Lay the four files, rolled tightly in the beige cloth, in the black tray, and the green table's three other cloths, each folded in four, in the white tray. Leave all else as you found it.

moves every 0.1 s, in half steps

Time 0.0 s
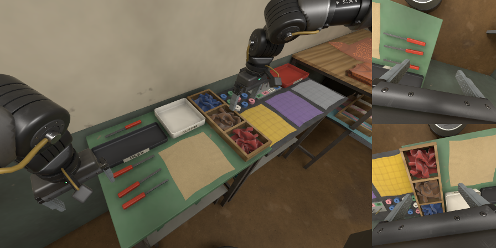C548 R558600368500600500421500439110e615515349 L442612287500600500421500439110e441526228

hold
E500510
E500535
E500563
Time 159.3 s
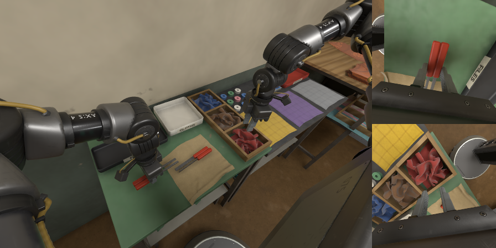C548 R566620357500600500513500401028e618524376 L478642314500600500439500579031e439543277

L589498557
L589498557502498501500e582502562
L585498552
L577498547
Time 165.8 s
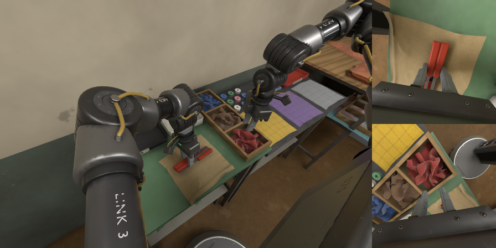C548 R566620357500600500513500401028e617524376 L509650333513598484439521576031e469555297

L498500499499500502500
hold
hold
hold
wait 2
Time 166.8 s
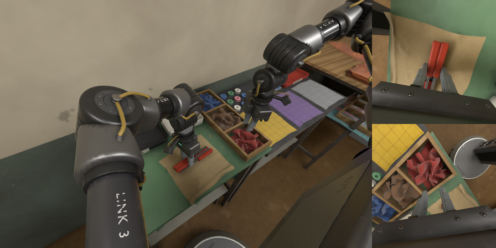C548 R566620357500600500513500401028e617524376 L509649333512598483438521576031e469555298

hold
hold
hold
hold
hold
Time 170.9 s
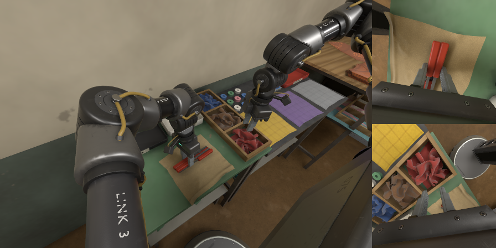C548 R566620357500600500513500401028e617524376 L509650333512598483438521576031e469555298

hold
L500500500500500500510
hold
hold
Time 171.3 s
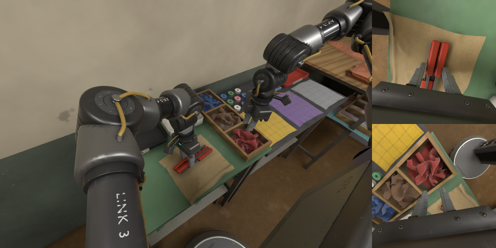C548 R566620357500600500513500401028e617524376 L509650333513598483438521576041e469555298

L499498497
hold
L498496499
L497492501
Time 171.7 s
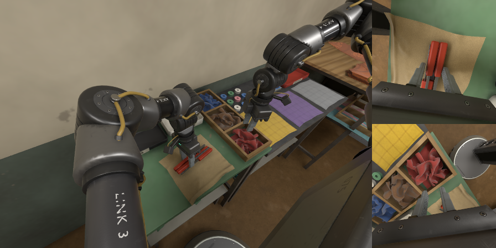C548 R566620357500600500513500401028e617524376 L509649333512598483438521576041e469555297

L497486501501500503500
L496482502502500504500
L494478501503500502497
L494478501503500502500
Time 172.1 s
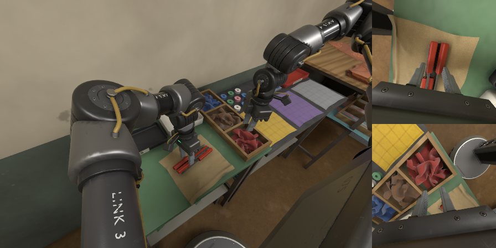C548 R566620358500600500513500401028e617524376 L508645333511598485438518576041e468552297

L496484500
L497490501
hold
hold
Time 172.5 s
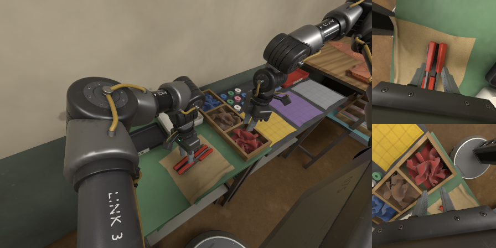C548 R566620358500600500513500401028e617524376 L507643333510598485438518576038e468550297

hold
hold
hold
hold
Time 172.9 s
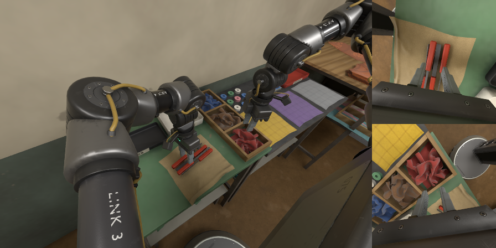C548 R566620357500600500513500401028e617524376 L507643333510598485438518576038e468550297

hold
hold
hold
hold
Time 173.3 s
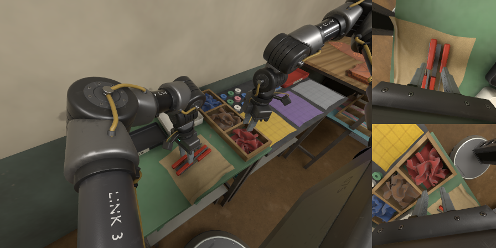C548 R566620357500600500513500401028e617524376 L507643333510598485438518576038e468550297

hold
hold
hold
hold
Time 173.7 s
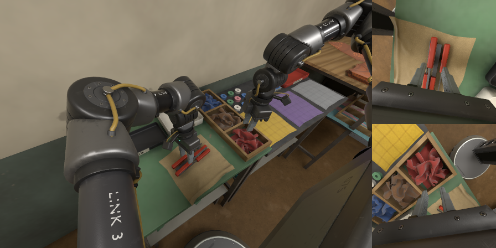C548 R566620357500600500513500401028e617524376 L507643333510598485438518576038e468550297

hold
hold
hold
L498500496505498503511
L493502493510496506523
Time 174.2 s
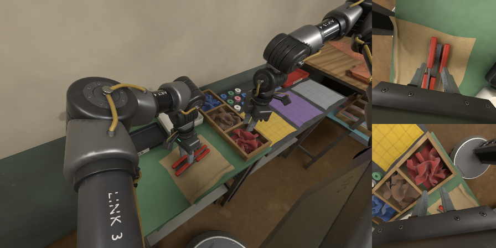C548 R566620358500600500513500401028e617524376 L507643333509599487438516576038e467550296

L488506490514496511500
L484508488516496512522
L486510489514496511500
L489512491512496508500
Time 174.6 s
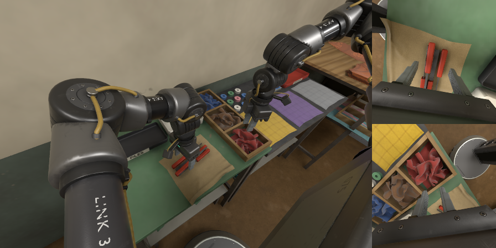C548 R566620357500600500513500401028e617524376 L504645331502600497435503576072e463550295

L494514494507498504500
L498518499
L500522500
L501524498
